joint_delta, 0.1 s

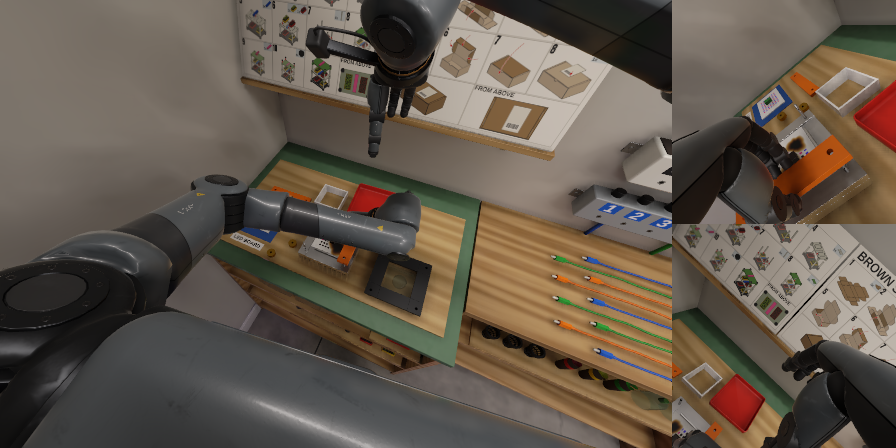R joints 96 44 -62 101 -111 94 -105, 503 49 453, 0 0 -100, 100 0 0, 96, tips 17 -13 122, 29 106 123, 6 107 125, -18 107 121. L joints 54 28 -81 100 48 -115 164, 480 71 110, 0 0 -100, -15 -99 0, 26, tips 16 -25 123, 25 -68 124, 6 -68 124, -13 -42 57. Torso joints 768. Base. Head 16 56. Camera 119 20 711, 54 15 -83, 28 -96 0

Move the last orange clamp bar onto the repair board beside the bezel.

R500501501500501500500500 L544501471513520516479485t503475492i499513496m500512495r500501500 B500500500 E500500
